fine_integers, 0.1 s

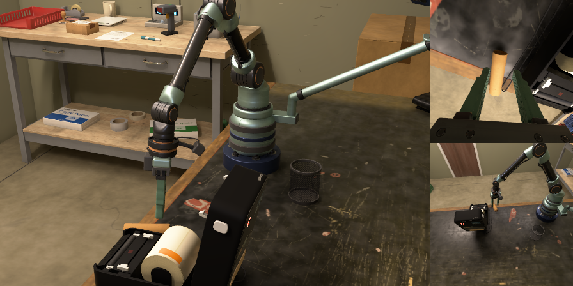R 445 -90 76, 13 -3 -99, 92 38 11, 39. Camera 1380 395 725, -85 -32 -42, -35 94 0
44549,-8955,7551,16825,25003,796,3901

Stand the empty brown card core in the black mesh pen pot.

44412,-8903,5346,16810,25018,825,3900
